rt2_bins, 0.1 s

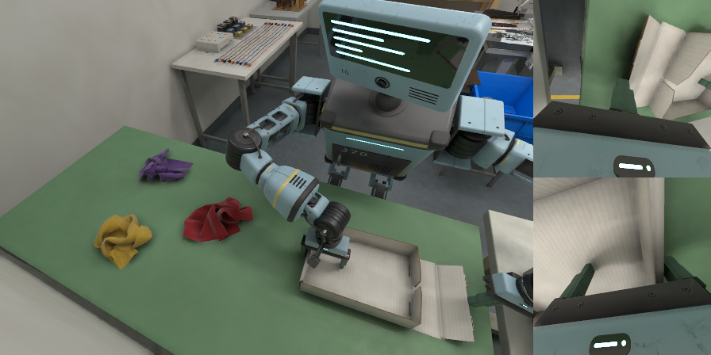R 493 -51 15, 0 0 -100, 5 -100 0, 105. L 475 332 45, 2 -38 -93, 6 -92 38, 0. Base. Camera 855 -38 751, -61 -31 -73, -40 91 -5

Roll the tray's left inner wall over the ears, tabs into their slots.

0 128 128 128 128 128 128 9 128 123 128 128 128 128 255 128 128 128
